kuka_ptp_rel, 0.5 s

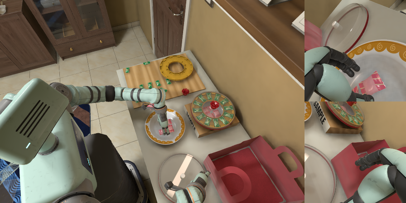R joints 52 93 -49 130 86 -60 56, 431 -281 181, 0 0 -100, 94 34 0, 81, tips 13 -10 103, 18 89 104, 3 90 105. L joints 43 24 -32 93 99 -99 -14, 449 39 47, 0 0 -100, 5 100 0, 45, tips 12 -11 104, 18 -69 105, 3 -69 105. Torso joints 286. Base. Camera 259 -331 955, 20 51 -84, 90 -43 -5

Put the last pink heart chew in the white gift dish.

R: PTP_REL {A1 0.00, A2 0.00, A3 0.00, A4 -0.12, A5 0.10, A6 0.06, A7 -0.17}
L: PTP_REL {A1 -9.42, A2 7.23, A3 6.22, A4 15.47, A5 -17.11, A6 4.42, A7 29.11}
L: GRIP(57.3)
